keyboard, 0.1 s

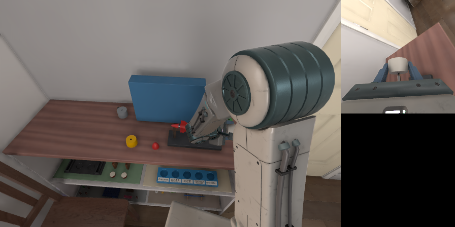R 259 543 429, 75 50 43, -7 71 -71, 53. Base. Head 17 46. Camera 1493, 0 72 70, 100 0 0

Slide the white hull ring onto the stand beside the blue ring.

> a2 x1
